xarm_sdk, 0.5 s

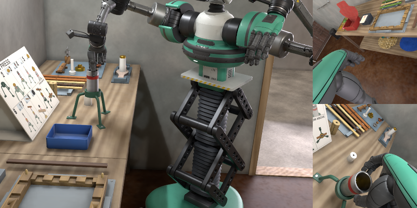R 492 -280 1017, 1 0 -100, -65 -76 -1, 53, tips 15 13 124, 24 81 125, 7 81 125, -10 41 61, -22 40 56. L 417 398 1198, 0 0 -100, -100 0 0, 96, tips 15 12 123, 21 -106 124, 4 -106 125, -13 -107 122, -28 -104 102. Base. Camera 1531 911 1472, -73 -59 -35, -64 76 5
right.set_servo_cartesian([492.0, -279.9, 1016.8, -179.6, -0.1, -40.2])
right.set_gripper_position(470)
right.move_thumb(14.6, 12.9, 124.5)
right.move_index(23.8, 81.2, 125.1)
right.move_middle(6.8, 80.9, 125.1)
right.move_ring(-10.1, 41.2, 61.3)
right.move_little(-21.6, 39.7, 56.0)
left.set_servo_cartesian([417.4, 397.6, 1198.0, -179.8, -0.1, -90.0])
left.set_gripper_position(850)
left.move_thumb(15.0, 12.0, 123.1)
left.move_index(21.1, -105.7, 124.2)
left.move_middle(4.0, -106.2, 125.3)
left.move_ring(-12.5, -106.9, 121.5)
left.move_little(-28.1, -104.4, 102.2)
base.move(0.0, 0.0, 0.0)

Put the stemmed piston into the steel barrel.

right.set_servo_cartesian([486.9, -296.5, 1051.1, -179.5, -0.2, -38.7])
right.set_gripper_position(472)
right.move_thumb(14.8, 12.6, 124.4)
right.move_index(23.7, 80.5, 125.7)
right.move_middle(6.8, 81.0, 125.0)
right.move_ring(-10.0, 40.9, 64.4)
right.move_little(-21.7, 39.7, 59.5)
left.set_servo_cartesian([417.6, 397.7, 1198.0, -179.8, -0.1, -90.0])
base.move(0.1, 0.0, 0.0)
